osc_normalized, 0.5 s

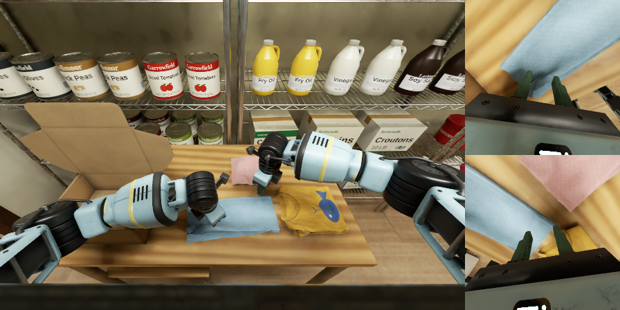R 501 -116 892, 7 0 -100, 80 -59 6, 43. L 398 73 884, 23 0 -97, -73 -66 -17, 40. Base. Head 0 44. Camera 106 0 1439, 72 0 -69, 0 -100 0

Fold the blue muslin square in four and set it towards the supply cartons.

[0.001, 0.287, -0.016, -0.024, 0.144, -0.456, 0.23, -0.031, -0.181, -0.020, -0.107, 0.001, 0.497, 0.27, 0.000, 0.000, 0.000, 0.000, 0.000]
